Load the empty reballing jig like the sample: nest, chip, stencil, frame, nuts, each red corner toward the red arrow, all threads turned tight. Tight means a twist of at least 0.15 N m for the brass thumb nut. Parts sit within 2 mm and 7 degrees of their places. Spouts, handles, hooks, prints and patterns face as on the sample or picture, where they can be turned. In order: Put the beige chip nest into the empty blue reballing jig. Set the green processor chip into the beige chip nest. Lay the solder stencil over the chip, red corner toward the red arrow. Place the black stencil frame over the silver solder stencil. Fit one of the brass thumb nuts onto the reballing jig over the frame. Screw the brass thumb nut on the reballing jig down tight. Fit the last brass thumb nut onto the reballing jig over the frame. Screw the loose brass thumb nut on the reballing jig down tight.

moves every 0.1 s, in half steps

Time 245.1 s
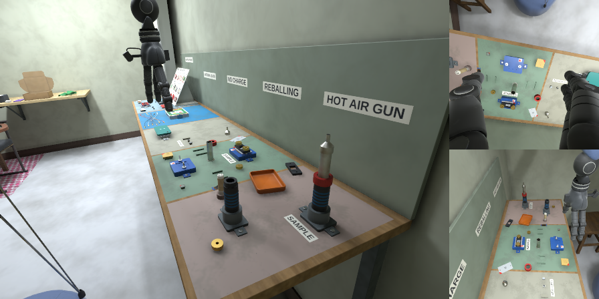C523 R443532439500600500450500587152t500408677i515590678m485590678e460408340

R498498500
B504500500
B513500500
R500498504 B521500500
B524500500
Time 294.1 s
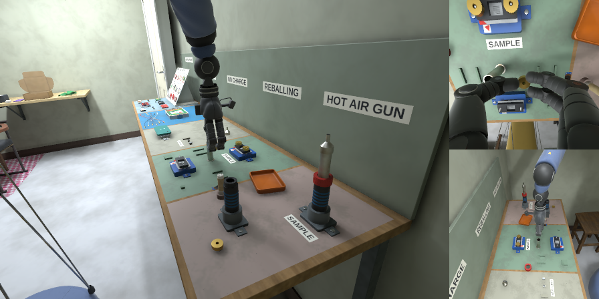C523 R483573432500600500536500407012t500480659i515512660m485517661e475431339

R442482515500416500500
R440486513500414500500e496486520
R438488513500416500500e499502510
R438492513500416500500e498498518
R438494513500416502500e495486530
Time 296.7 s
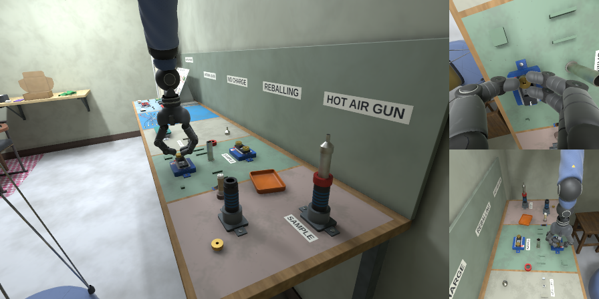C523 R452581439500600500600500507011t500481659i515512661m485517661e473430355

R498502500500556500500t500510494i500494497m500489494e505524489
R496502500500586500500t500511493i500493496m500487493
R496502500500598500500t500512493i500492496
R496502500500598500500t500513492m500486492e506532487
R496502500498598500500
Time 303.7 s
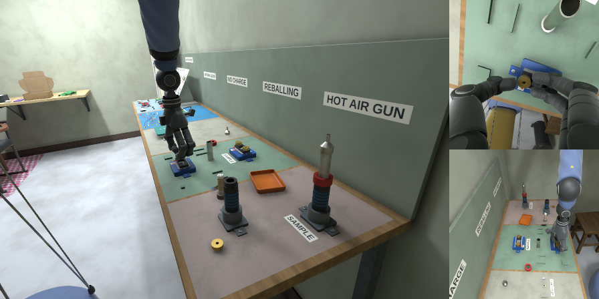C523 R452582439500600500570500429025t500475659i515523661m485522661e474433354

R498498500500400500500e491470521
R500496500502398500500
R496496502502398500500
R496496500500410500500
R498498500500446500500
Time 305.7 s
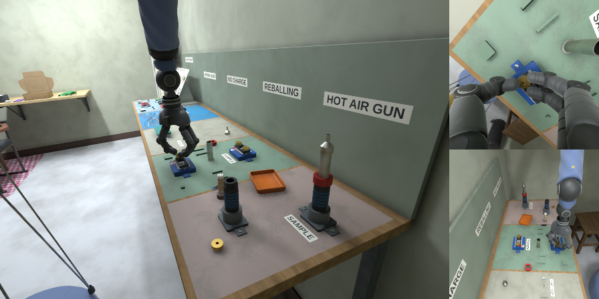C523 R452582439500600500591500459013t500480658i515514660m485515661e473430355

R496498500498600500500
R496498500498602500500
R496498502500600500500
R496500500500602500500e506532483
R496500500500602500500
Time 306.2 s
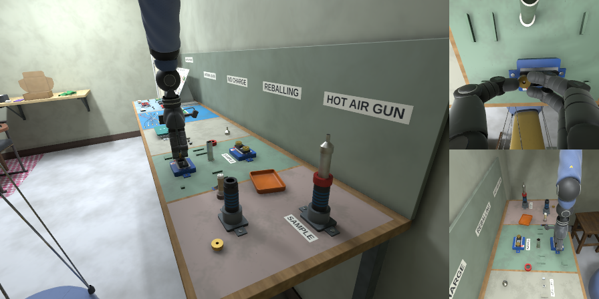C523 R452581439500600500521500402012t500480659i515514661m485516661e475438350

R496500502498600500500
R496498502498600500500
R496498502500600500500e504534486
R496500502500600500500
R496498502500600500500e504530484
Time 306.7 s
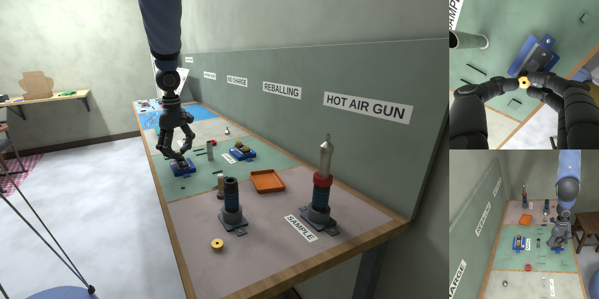C523 R452581438500600500434500425012t500480659i515514661m485516661e476446346

R496498502500600500500
R496498502500600502500
R496498502500600502500
R498498502498600500500e503524494
R498498502498600500500
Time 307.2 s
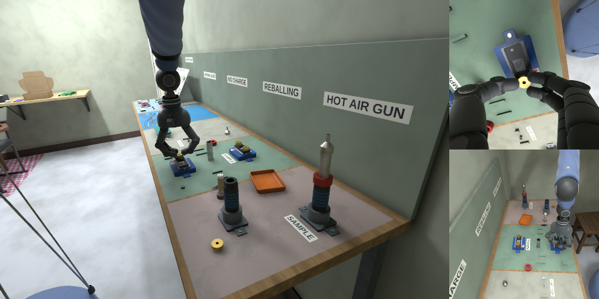C523 R452581438500600500400500508012t500480659i515514661m485516661e477453343

R498498504500600500500
R498498502500600500500e499528488
R498498502500598500500
R498498502500598500500e501522492
R498498502500596500500
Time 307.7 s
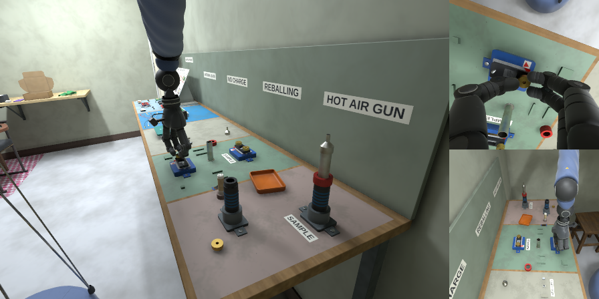C523 R452581438501600500447500585012t500480659i515514661m485516661e477459341

R498498502500594502500
R498498502500594502500e499522490
R498498502500594500500
R498498502500596500500
R498498502500596500500e499520492
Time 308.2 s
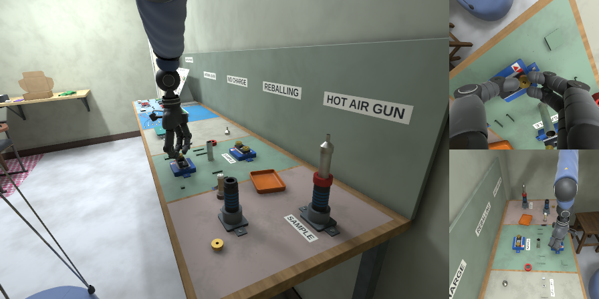C523 R452581439500600500532500595012t500480659i515514661m485516661e476465339

R498498502500596500500
R498498502500594500500
R498498502500588500500
R498498500500556500500
R498498500500520500500
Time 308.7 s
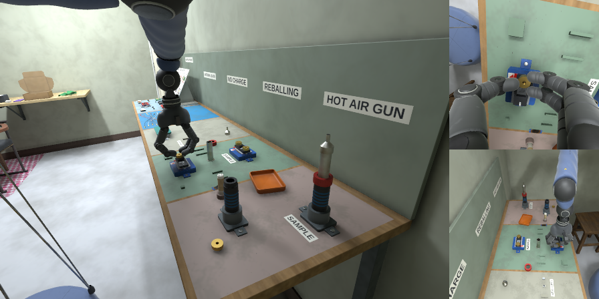C523 R452582439500600500589500546012t500480659i515514661m485515661e476470338

hold
hold
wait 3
R498500500
Re500496498
hold
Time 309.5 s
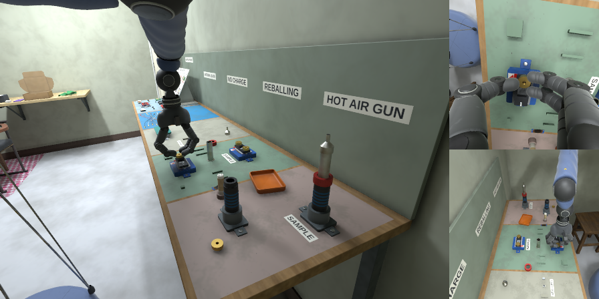C523 R452582439500600500589500545012t500480659i515514661m485515661e476470338

hold
hold
R498500500500498500500t500509495i500492496m500492496e500496500
R498500500500494500500t500500499i500499500m500499500e502482502
R498500500500490498500t500498500i500502500m500502500e502478504
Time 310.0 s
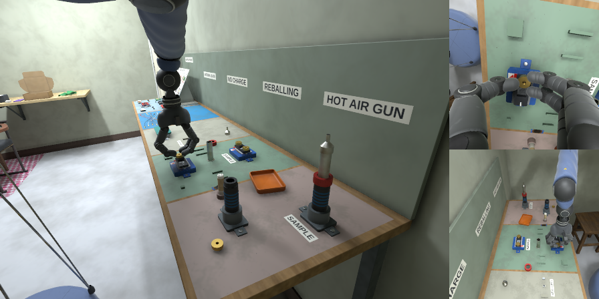C523 R452582439500600500589500546012t500480659i515514661m485515661e476467339

R498500500500480498500t500497500i500503500m500503500e501480506
R498500498500450500500t500496500i500505500m500505500
R498498500500422500500t500494501i500508500m500507500e502480504
R498496502500408500500t500498500i500506499m500505499
R496496502500404500500e501476506
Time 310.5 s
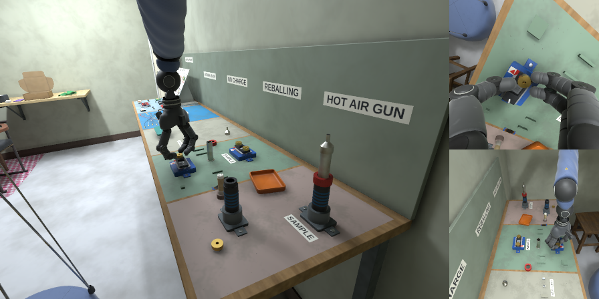C523 R452582438500600500553500585025t500474659i515522661m485522661e477462340

R498496502500402500500t500502499
R498496500500402500500
R498496500500404500500
R496498502502404500500e501476508
R496498502502404500500
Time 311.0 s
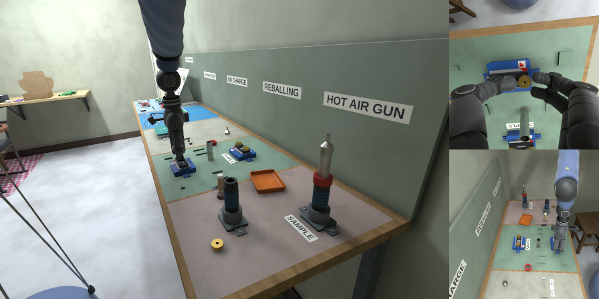C523 R452582438500600500466500594024t500476658i515523660m485523660e477455343

R498496502500404498500
R498498498500404498500e499478508
R498496500500408500500e500488504
R498496500500410500500
R498498502500408500500
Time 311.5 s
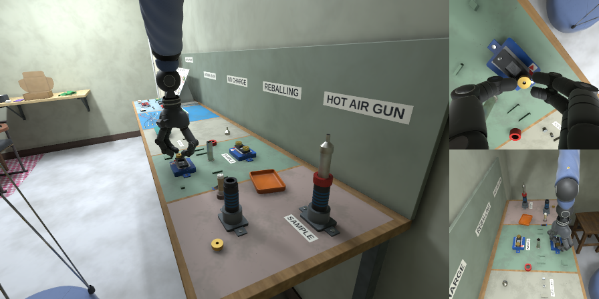C523 R452582438500600500406500534024t500476658i515523660m485523660e476450344

R498498502500406500500
R496498502500404500500
R496498500502406500500e497478510
R498496500502404500500
R498496500502404498500
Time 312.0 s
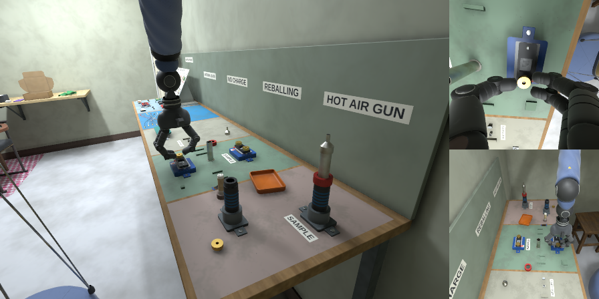C523 R452582438500600500414500448024t500476658i515523660m485523660e476444347

R498496500500404498500e496474516
R498498502500402500500
R498498502500400500500
R498496502500400500500e497472512
R498496500500400500500
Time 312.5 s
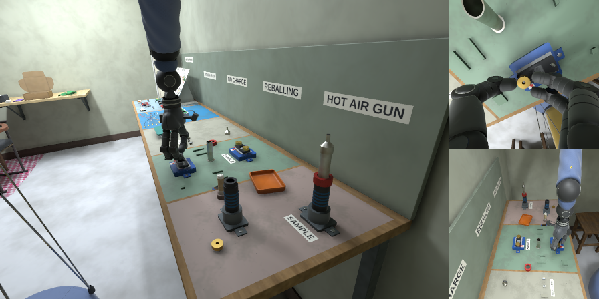C523 R452582438500600500490500401024t500476658i515523660m485523660e475437351

R498498500502400500500e492470519
R498498500502398500500
R498496500500398500500
R498496500500400498500
R496498502502398500500e491472521
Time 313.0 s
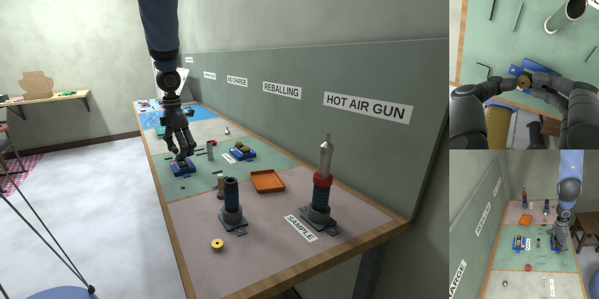C523 R452582438500600500574500433024t500476658i515523660m485523660e472428357

R496496502500398500500
R498496500500400500500
R498498500500400500500
R498498500502418500500e490478519
R498498500500458500500
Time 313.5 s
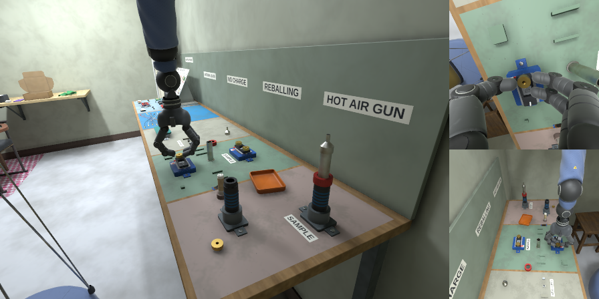C523 R452582438500600500599500516024t500476658i515523660m485523660e469419363

hold
R496496500500500500500
hold
Rt500505500i500495500m500495500
R498498502500504500500
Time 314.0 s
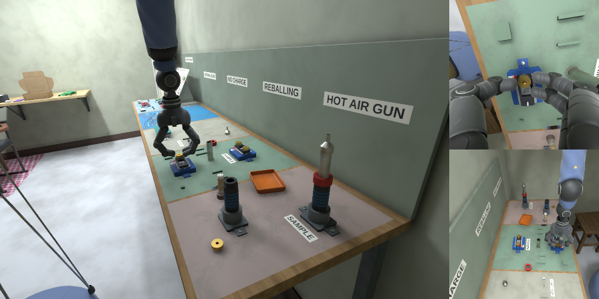C523 R452582438500600500598500521022t500477658i515522660m485522660e469419363

R498498502500506500500i500495500m500495500
R498498500500506500500t500498500i500495500m500495500
R498498500500506498500i500495500m500495500
R498498502500506498500i500495500m500495500e507520489
R498498502500510500500i500500499m500495500e510526483
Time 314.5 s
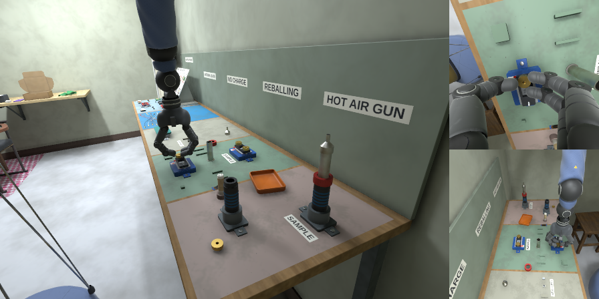C523 R452582438500600500599500515014t500478658i515515661m485514660e470420362

R498500500500516500500t500502500i500498499m500499499
R496498500500534500500t500507497i500495497m500495497
R496498502498568500500t500512494i500491495m500492494
R496498502498592500500t500513493i500489494m500490494
R498498502500600500500t500514492i500487493m500488493e511536477
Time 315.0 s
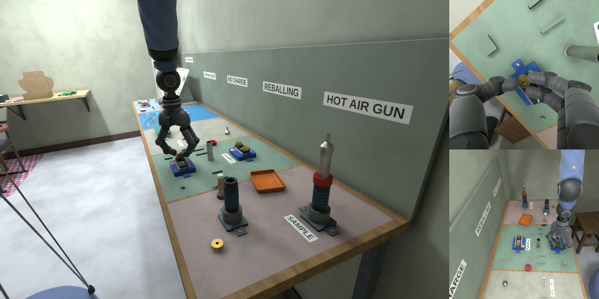C523 R452582438500600499595500469013t500479658i515515660m485514661e472426358

R498498502500602500500t500516491i500485492m500487492
R498498502500600500500
R498498502500600500500e508534481
R498498502500598500500
R498498502498598500500
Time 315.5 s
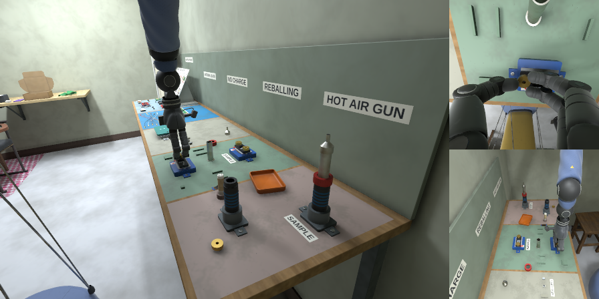C523 R452582438500600500531500405013t500479658i515515660m485514661e474435352

R500498502498596500500
R500498500500596500500e504530486
R500498500500598500500
R500498500500598500500
R500498500500598500500e504534486
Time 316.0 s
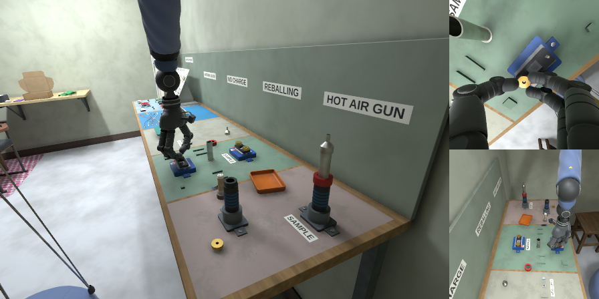C523 R452582439500600500445500417013t500479658i515515660m485514661e476443348

R500498500498598500500
R500498500500598500500e504526484
R500498500500598500500
R500498498500598502500
R498498498500596500500
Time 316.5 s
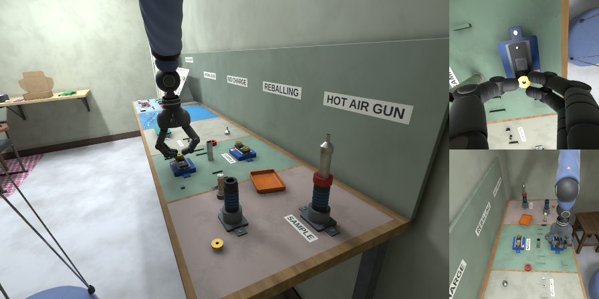C523 R452582439500600500400500493013t500480658i515516661m485514661e476450344

R498498498500596500500
R498498498500598500500e501522490
R498498498500596500500
R498498498498596500500
R498498498500598502500e499526490
